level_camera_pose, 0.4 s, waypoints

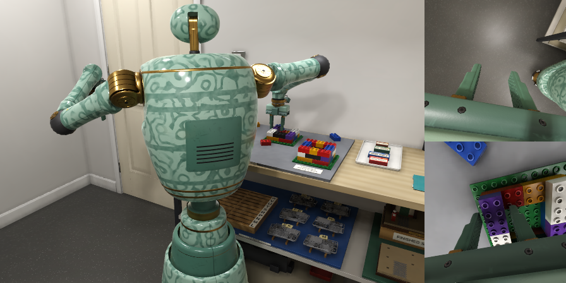R 331 514 1596, 1 100 0, 85 -1 -52, 45. L -531 404 1450, -7 97 25, 90 17 -40, 45. Base. Camera 571, 0 35 94, 100 1 0
R583628649501600500585499448045 L367601612493597525590517460045 B500500500

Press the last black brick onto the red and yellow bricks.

R579622648501600500589499455045
